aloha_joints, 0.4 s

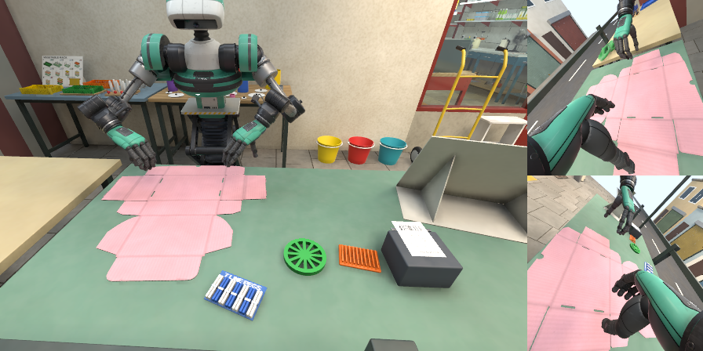R joints 42 35 -25 94 74 -80 -42, 530 -147 894, 3 8 -100, 34 94 9, 52, tips 15 13 125, 21 80 125, 4 80 125, -13 80 121, -28 83 109. L joints 38 38 -18 97 75 -82 -32, 522 185 912, -4 -13 -99, -53 84 -9, 96, tips 15 12 123, 21 -106 124, 4 -106 125, -13 -107 122, -28 -104 102. Torso joints 249. Base. Camera 1253 250 1297, -85 2 -53, 2 100 1
[0.658, 0.662, -0.313, 1.695, 1.304, -1.428, -0.551, 1.00, 0.015, 0.012, 0.123, 0.021, -0.106, 0.124, 0.004, -0.106, 0.125, -0.013, -0.107, 0.122, -0.028, -0.104, 0.102, 0.729, 0.603, -0.442, 1.635, 1.294, -1.398, -0.738, 0.54, 0.015, 0.013, 0.125, 0.021, 0.080, 0.125, 0.004, 0.080, 0.125, -0.013, 0.080, 0.121, -0.028, 0.083, 0.109, 0.249, 0.000, 0.000, 0.000]

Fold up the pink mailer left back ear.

[0.748, 0.579, -0.486, 1.636, 1.272, -1.370, -0.677, 1.00, 0.015, 0.012, 0.123, 0.021, -0.106, 0.124, 0.004, -0.106, 0.125, -0.013, -0.107, 0.122, -0.028, -0.104, 0.102, 0.729, 0.603, -0.441, 1.636, 1.295, -1.398, -0.738, 0.54, 0.015, 0.013, 0.124, 0.021, 0.080, 0.125, 0.004, 0.080, 0.125, -0.013, 0.080, 0.121, -0.028, 0.083, 0.109, 0.249, 0.000, 0.000, 0.000]
